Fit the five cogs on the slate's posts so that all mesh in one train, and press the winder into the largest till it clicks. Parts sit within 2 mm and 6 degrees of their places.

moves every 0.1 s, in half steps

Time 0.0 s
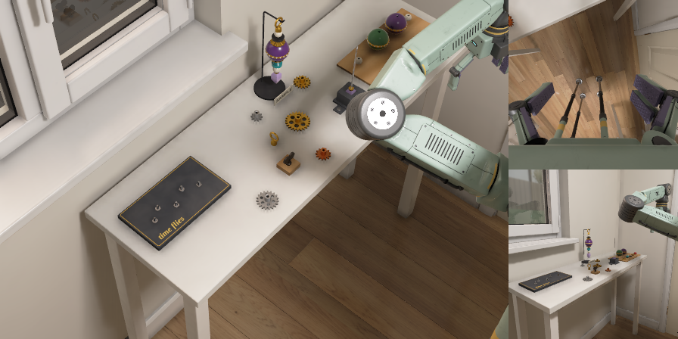C552 R626826574498600501587502550120e562795519

R500500500500500500460
R492504502501500502460
R478510505504500503460e493502479
R455520508508502503460e490500451
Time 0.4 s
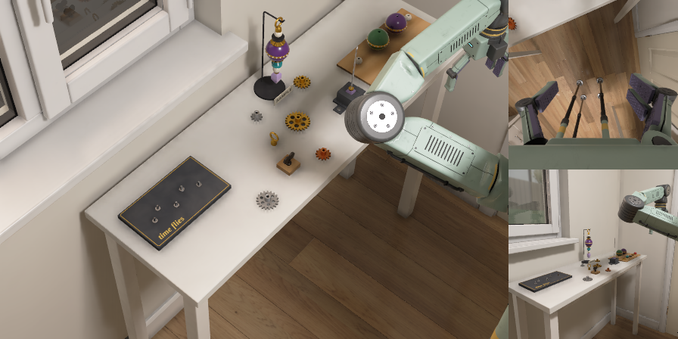C552 R622828575496600503587502550106e562796517

R432528513512502505460e484512440
R420534515514502509460e486512431
R412538517516502510460e487516423
R406536518518502509460e485534429
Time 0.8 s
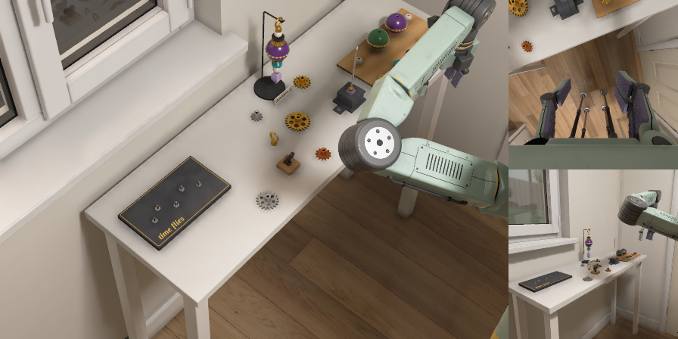C552 R604836579491599514588501548070e559798502

R401536518518502509460
R403536517516502510460
R404534519516504510466
R403532522518504509500
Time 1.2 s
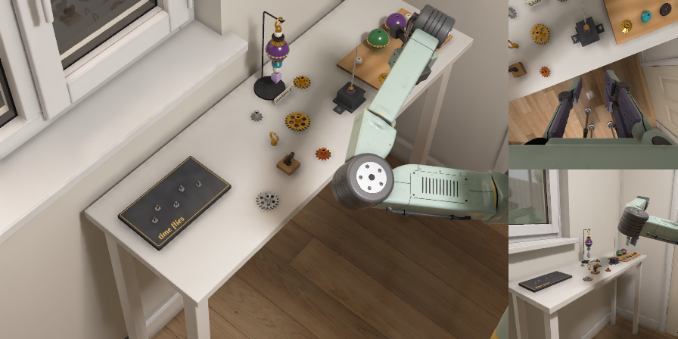C552 R582843583486596526589501546034e556809490

R402530524519502510500
R407528529519502510500
R408528535518502509500
R413530546518502509500
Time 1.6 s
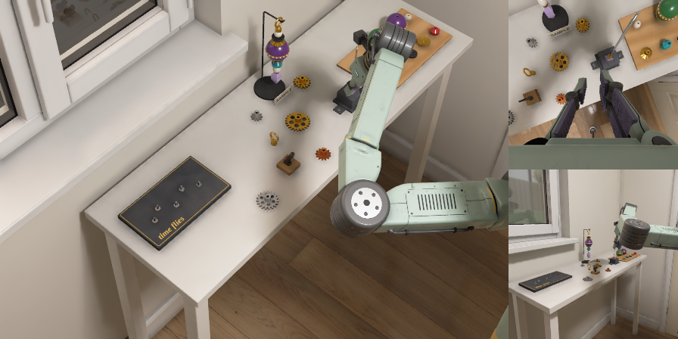C552 R561850590480590539589500545022e555820482

R416532555518502509500
R428532565518502509500
R435534575518502509500
R444536582518502509500
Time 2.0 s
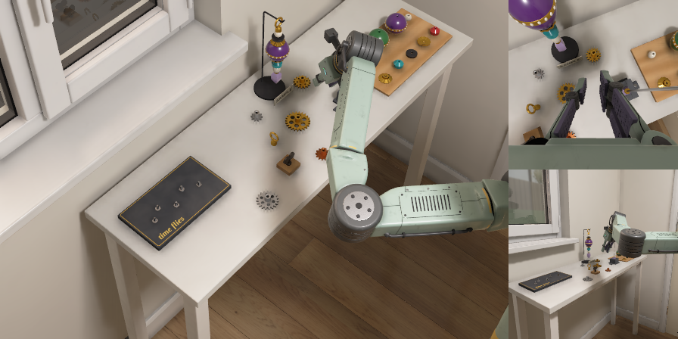C552 R547856602476584549590500543022e554829486

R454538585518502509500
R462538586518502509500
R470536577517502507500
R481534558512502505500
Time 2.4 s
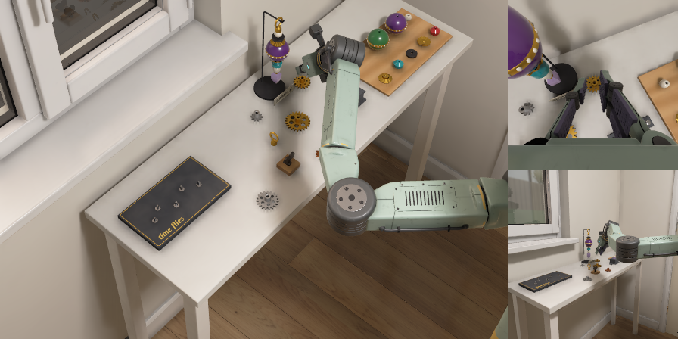C552 R538866621473576559591500542022e553836495

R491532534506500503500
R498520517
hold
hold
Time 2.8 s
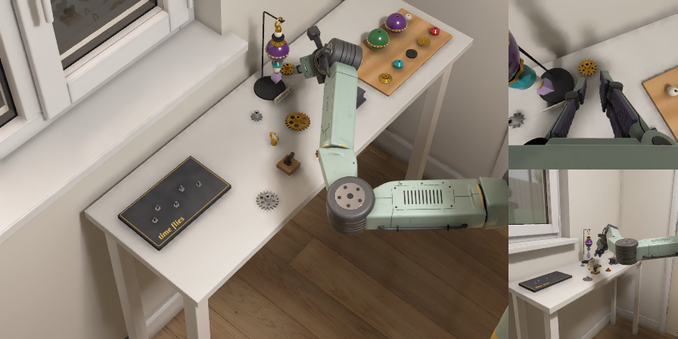C552 R537869624472574561591500542022e554840498

R501498502
R501492515496500497500
R502486533491498496500
R497482554485494492500
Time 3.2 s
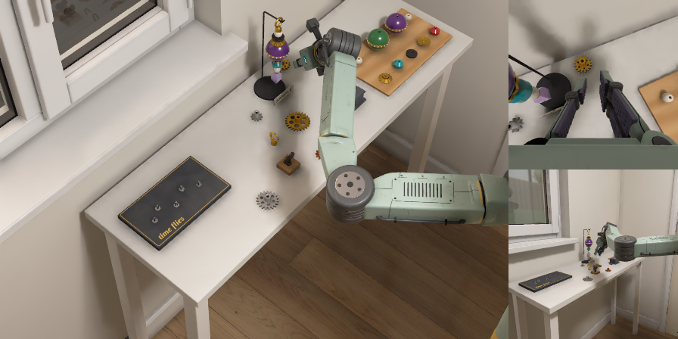C552 R537867629473578557590500543022e554837503

R490482559479490491500
R488488542485480492500
R488496520493468495500
R485504506495462496500
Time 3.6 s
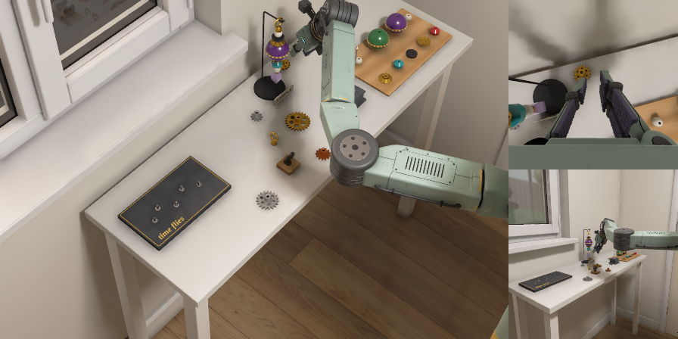C552 R534865637469585543581499559022e556829520

R484506504495462498500
R483510502495462498500
R481510499495462496500
R480512497497464495500
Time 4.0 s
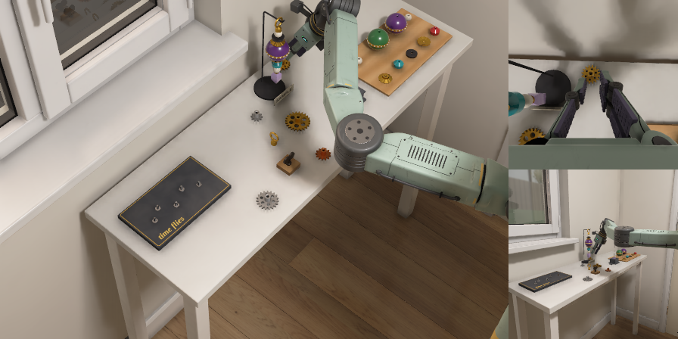C552 R530867637461587530561500579022e558827528

R483512498498468496500
R487508498497478499500
R490504498497486499500
R496502500
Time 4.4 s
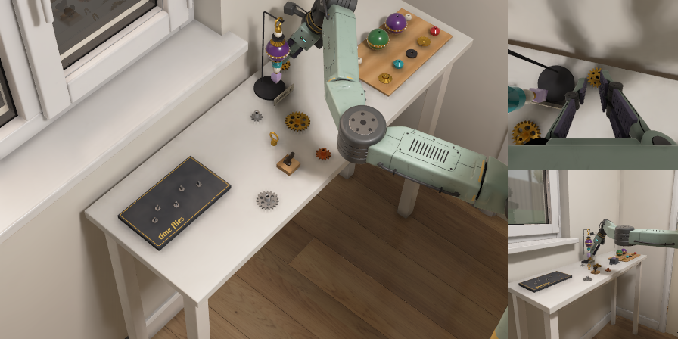C552 R527869637459588523548500588022e560826533

R500502500500498500500
hold
hold
R490502512504506503500
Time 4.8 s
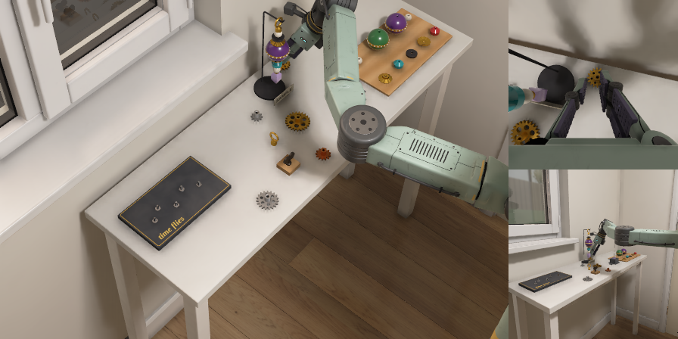C552 R527869637458588523548500588022e560826533

R483506520506510508500
R485516519505510509500
R490524515504506507500
R495528507
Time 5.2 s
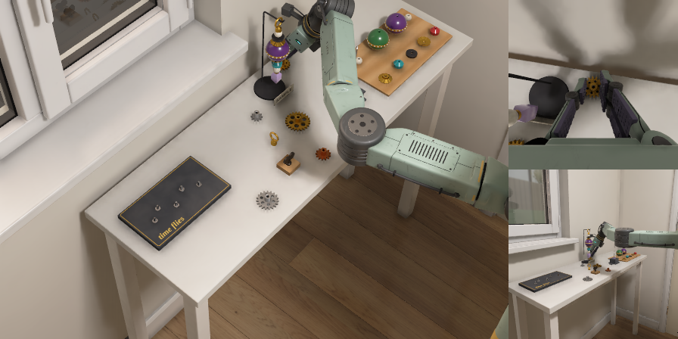C552 R524873640455585528553500585022e560829534

R498524501
R500514500500502500500
hold
hold
R500500500500500500478
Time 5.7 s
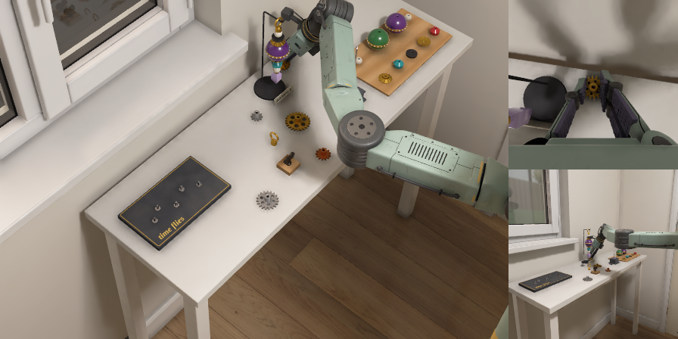C552 R524876641455585529554500584022e560830533

hold
hold
hold
hold
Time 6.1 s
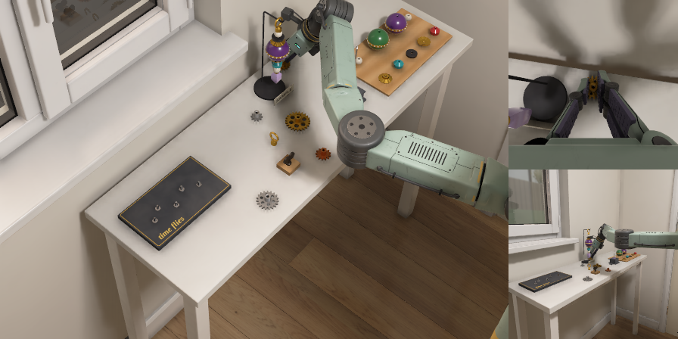C552 R524876641455585529554500584014e560830533

hold
R500500500
hold
hold
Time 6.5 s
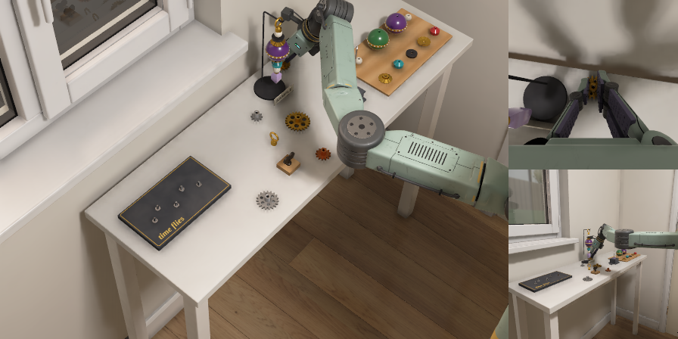C552 R524876641455585529554500584013e560830533

R500488500
R504474498
R515458490500498500500
R529450478
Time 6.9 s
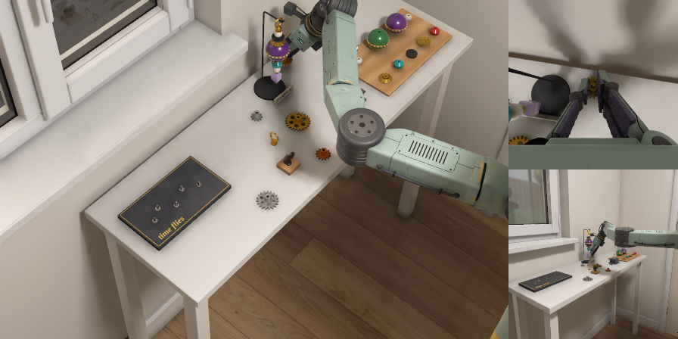C552 R526869639455585528553500585013e560828533

R542438464500498500500
R549428452e488470464
R545426440499498498500e486474453
R536428427499496498500
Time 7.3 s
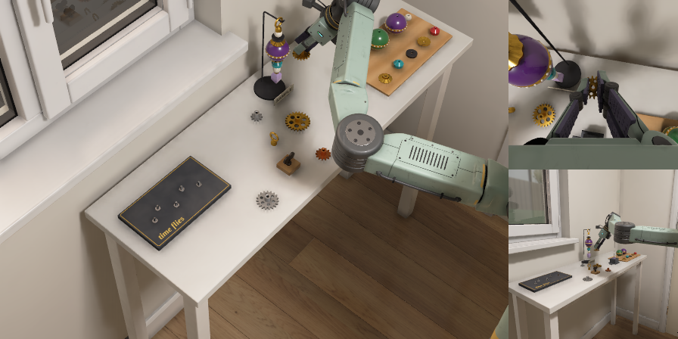C552 R536854628454584528552499585013e557822524

R521440415
R506450404497498499500
R486464401497496499500
R471476398
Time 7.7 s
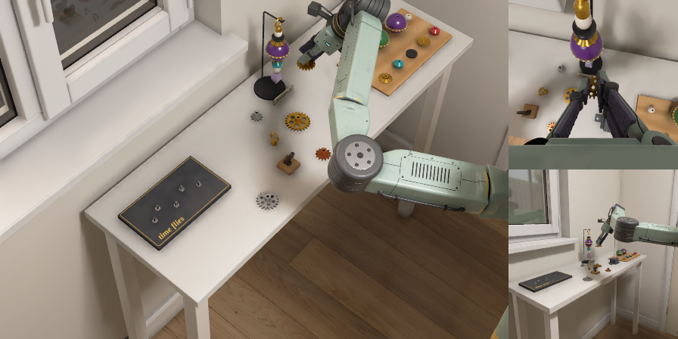C552 R536844607454584527550500587013e554817507

R458488398499498498500
R447496399499496498500
R441504405
R435510407
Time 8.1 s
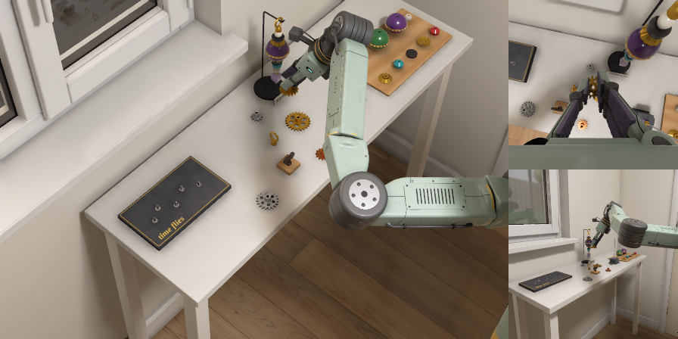C552 R524844585454585526549500587013e554819486

R434514413500498500500
R430516415500496500500
R429518417
R426518419498496501500
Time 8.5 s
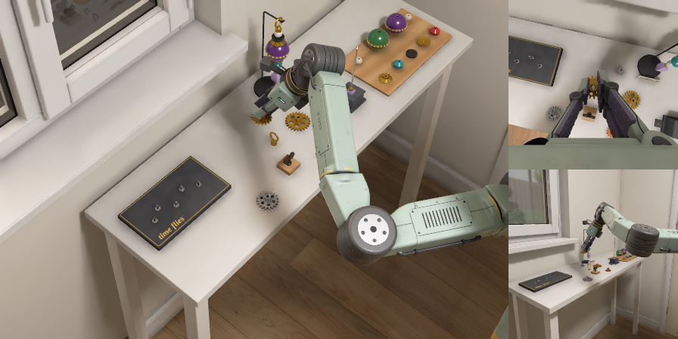C552 R509847567454585525547500588013e558824470

R426520424
R426520424500498500500e514530461
R424522425500496500500e514526466
R421522427
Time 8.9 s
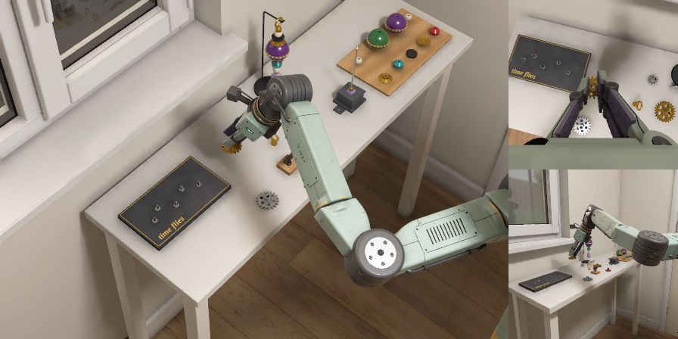C552 R492852550453585524545500589013e561830461

R422522428
R423522430501498502500
R423522430501496502500
R418522430
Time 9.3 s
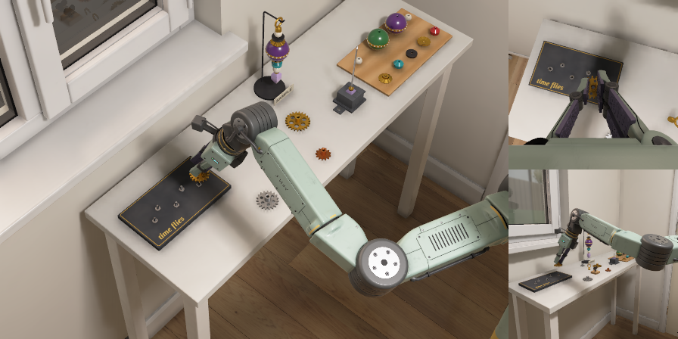C552 R474857534453585523543499590013e563832457

R419524432498496501500
R420524434
R423522439
R431520446501498502500
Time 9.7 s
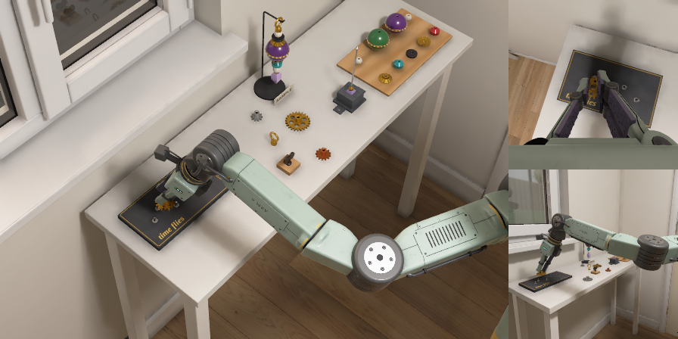C552 R457863519453585522542500591013e561833460

R455522467
R476524484499498503500
R491514496
hold
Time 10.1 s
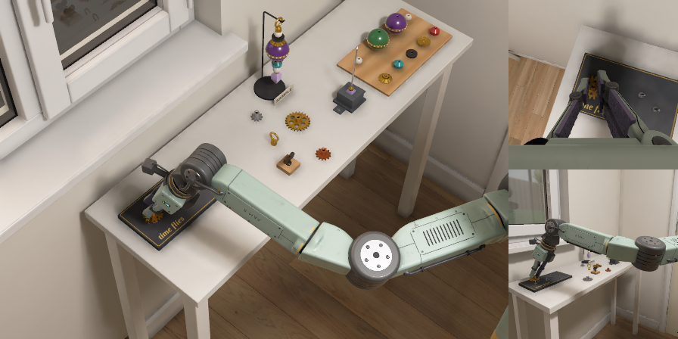C552 R452867515452585522541500591013e560834463

hold
R501500502
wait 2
R503506501
R505512502
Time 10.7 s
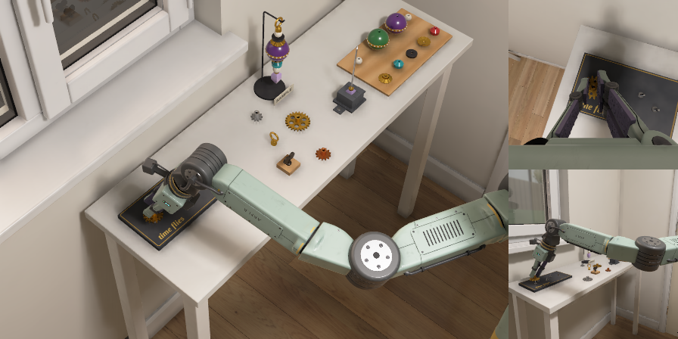C552 R452867516452585522541500591013e561835462

R504516503
R500518500
R499516498
R500516500
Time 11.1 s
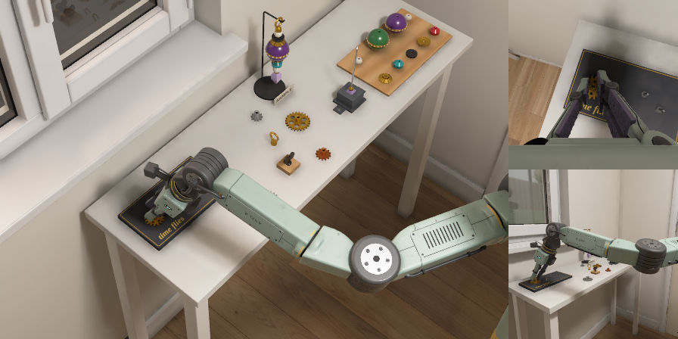C552 R453871516452585522541500591013e561837462

hold
R500502500502500499510
R500502500502500499508
R501502502500500500500
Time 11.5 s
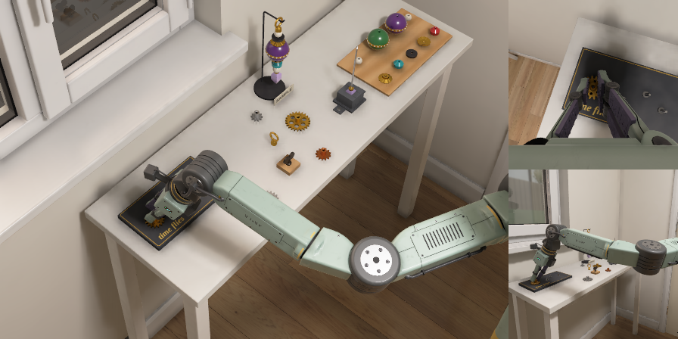C552 R453872516452585522541499591016e561837462

hold
R500500500
hold
hold
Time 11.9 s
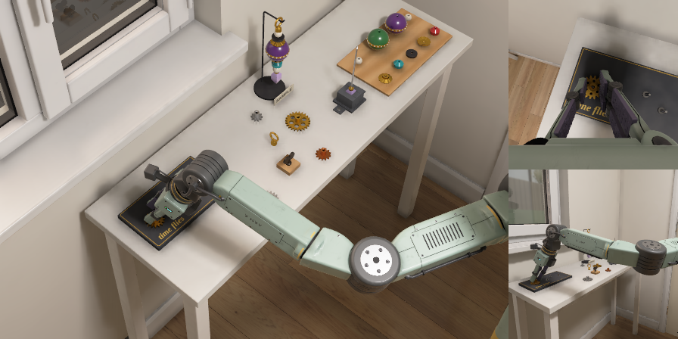C552 R453872516452585522541500591021e561837462

hold
R500484500
R501466502
R506462508501504502500
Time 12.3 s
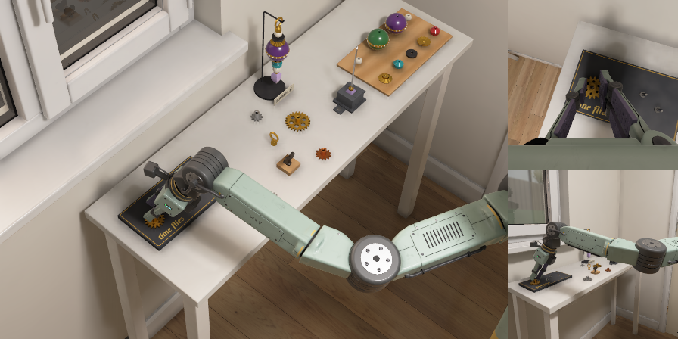C552 R453868516452585522541500591021e561835462

R515470519502506504508
R530482543502508504500
R546488566502508504500
R558496580502508504500
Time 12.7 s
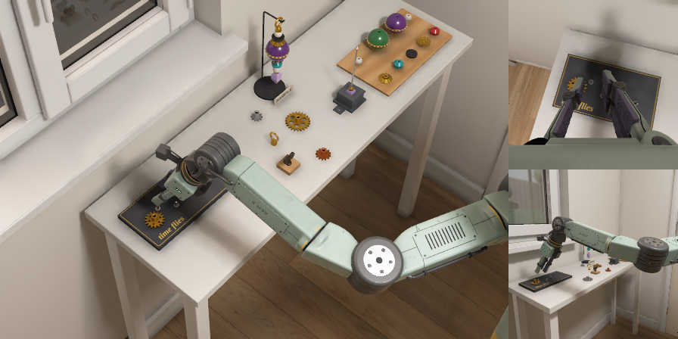C552 R459863525451583526546500589029e562835460

R561498586503508505500e502518499
R562500587503510505500e500520504
R562500587504510503500
R563500589504510503500
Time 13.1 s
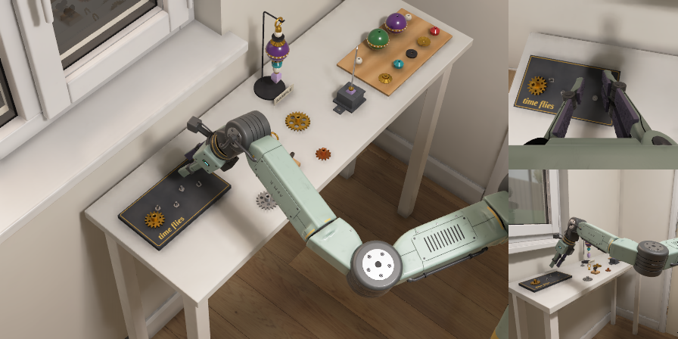C552 R473863544449580531552500585029e562838460

R564502591505510504500
R563500589503510505500
R563498589503512505500
R563498589505512504500
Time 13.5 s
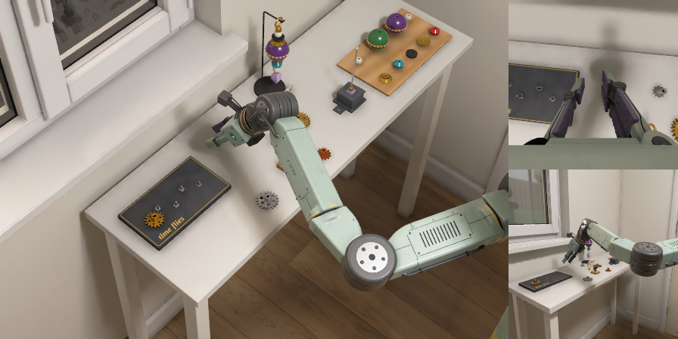C552 R487863564449578537559500581029e560840465

R563500589504510503500
R563502589504510503500
R562502587505510504500
R558508580504508503500
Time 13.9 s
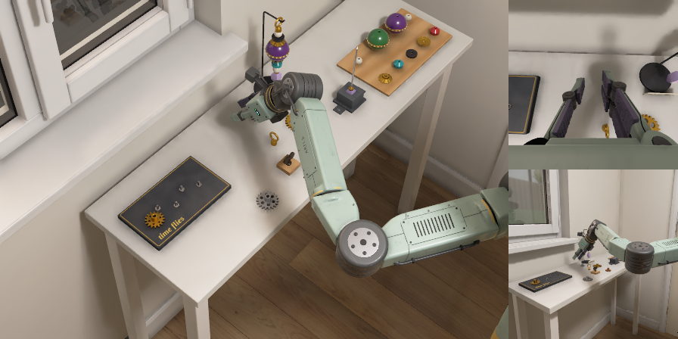C552 R501863584449575543564500577029e557840474

R552516572503506501500
R533524546
R516528521
R505518504
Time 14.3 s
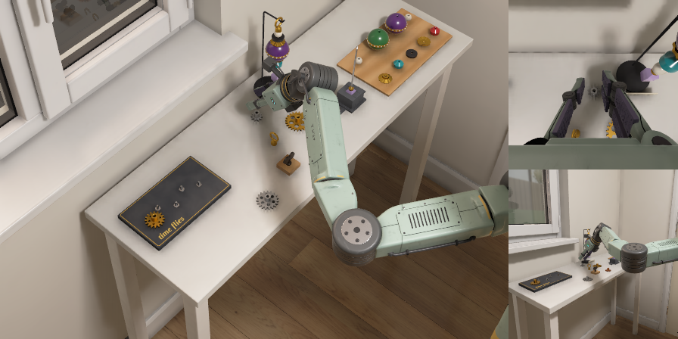C552 R508868595450574545566499575029e556843481

hold
hold
hold
R498514501499500503500
